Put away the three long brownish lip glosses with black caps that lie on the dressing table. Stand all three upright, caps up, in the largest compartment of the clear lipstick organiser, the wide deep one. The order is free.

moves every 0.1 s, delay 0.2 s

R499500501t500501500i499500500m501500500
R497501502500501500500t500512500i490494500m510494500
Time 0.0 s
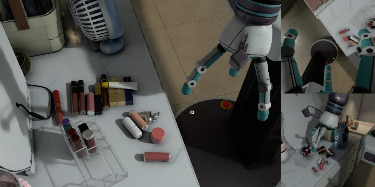C553 R534607331486594470438515577119t500431623i559534623m441534623e559510384

R494503503499503500500
R487508505499507499500t500511499i491495499m509495499
R477515508498512499500t500507499i491495499m509495499
R465522513496519499500t500506500i490494500m510494500
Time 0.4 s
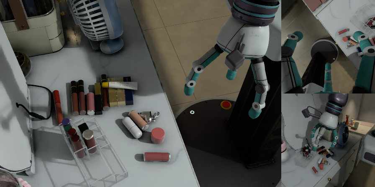C553 R532609332485594470442516580100t500443623i549528623m451528623e557511382

R456529519495525499500t500505500i489494500m511494500
R450533525495528499500t500505500i489494500m511494500
R448535530495529499500t500506500i490494500m510494500
R448535535494530499500t500508500i490494500m510494500
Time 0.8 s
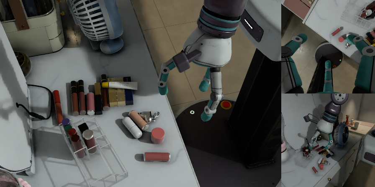C553 R513623339476593471477523594075t500451623i536521623m464521623e546517377

R450535539494530500500t500509500i490494500m510494500
R452535543494529500500t500509500i490494500m510494500
R455534545494528500500t500511500i489494500m511494500
R456535546496528498500t500512500i491495500m509495500
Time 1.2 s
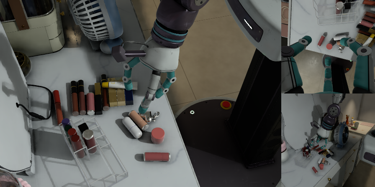C553 R495636351467591475513530595054t500460623i526515623m474515623e527528376

R456536545499527493500t500512500i495497500m505497500
R455537543502525487500t500512500i497498500m503498500
R454537540504523482500t500503499i494497498m506497498
R457535535505520480500t500513495i481489490m519489490
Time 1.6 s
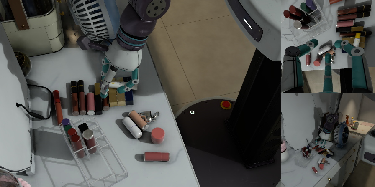C553 R478651368469594487551528582032t500474623i518511623m482511623e511542383

R463531531505516480500t500505499i494497498m506497498
R473522525504512484500t500515495i486492492m514492492
R483513517502508489500t500498503i510506505m490506505
R492506509501504495500
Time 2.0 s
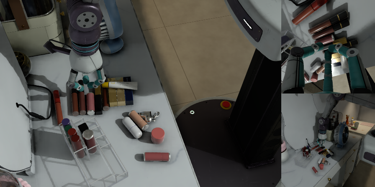C553 R463665380495600499573504568008t500484620i507504619m493504619e501562390

R497502503
Rt500497501
hold
hold
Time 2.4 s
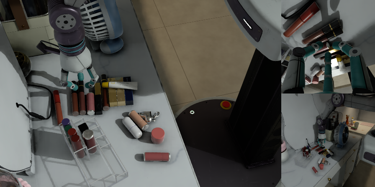C553 R461667382500600500576500565024t500481623i516509623m484509623e499567391

hold
hold
R501499502
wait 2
R499500502
R495502505500501500500
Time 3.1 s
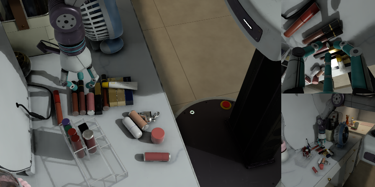C553 R461666383500600500576500565025t500481623i517510623m483510623e499567392

R490504510
R484507516500501500500
R480509520500501500500
R484511517
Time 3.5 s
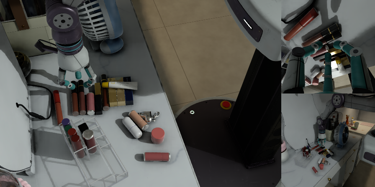C553 R458668385500600500577500564025t500481623i517510623m483510623e498572394

R490512511
R494511505500499501500
R496510501500497501500
R496508499500494501500
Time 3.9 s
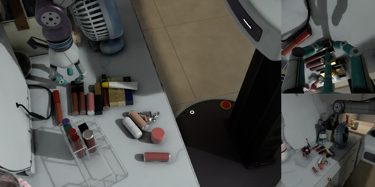C553 R451673391500600500577500564025t500481623i517510623m483510623e497582398

R495506499500493500500
R495505499500493500500
R496504499500494500500
R498502500500496500500
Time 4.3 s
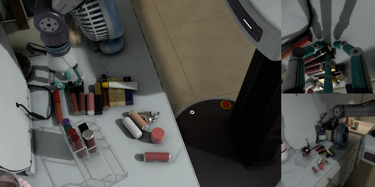C553 R449676390500600500571500570025t500481623i517510623m483510623e498589397

hold
hold
Rt500505500i496498500m504498500
hold
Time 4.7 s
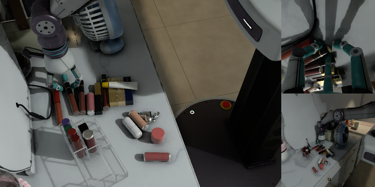C553 R448677390501600500568500573025t500481623i517510623m483510623e498592397

Rt500505500i496497500m504497500
Rt500501499i498499499m502499499
R501498500m502499499
R502491499500498501500t500501499i499499499
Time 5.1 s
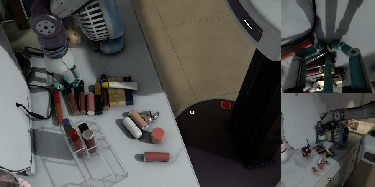C553 R448677390500600500568500573017t500485623i513507623m486508623e498591397

R503482497500496501500
R504475493500496500500t500502500
R505472490500496500500
R507472487500496500500t500501500
